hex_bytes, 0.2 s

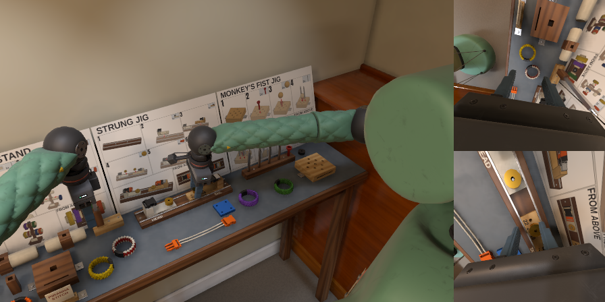R -116 816 921, -17 98 8, -34 -14 93, 39. L -357 669 664, 0 100 0, -51 0 86, 54. Camera 871, -1 58 81, 100 2 0

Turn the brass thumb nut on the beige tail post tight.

7EA7677F0800800802A6A7ED8017FB800800802818
